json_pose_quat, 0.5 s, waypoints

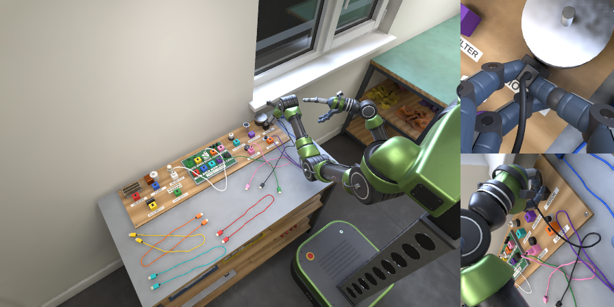R 562 -71 1024, 69 37 -62, -44 -46 -77, 126, tips 0 -75 145, 12 74 146, -12 74 146. L 739 46 852, 28 33 -90, 53 -83 -14, 0, tips 0 1 140, 12 -18 148, -12 9 140. Base. Camera -48 812 1995, 51 -33 -79, -56 -83 -2
{"right": {"position": [0.562, -0.071, 1.024], "rotation": [0.351, -0.815, 0.381, -0.259], "gripper": 0.126, "thumb": [0.000, -0.075, 0.145], "index": [0.012, 0.074, 0.146], "middle": [-0.012, 0.074, 0.146]}, "left": {"position": [0.739, 0.046, 0.852], "rotation": [0.127, -0.939, -0.259, -0.186], "gripper": 0.000, "thumb": [0.000, 0.001, 0.140], "index": [0.012, -0.018, 0.148], "middle": [-0.012, 0.009, 0.140]}, "base": [0.000, 0.000, 0.000]}

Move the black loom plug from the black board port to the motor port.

{"right": {"position": [0.562, -0.070, 1.024], "middle": [-0.012, 0.074, 0.147]}, "left": {"position": [0.737, 0.050, 0.843], "rotation": [0.044, -0.948, -0.274, -0.157], "thumb": [0.000, -0.024, 0.122], "index": [0.012, 0.019, 0.128], "middle": [-0.012, 0.024, 0.129]}}
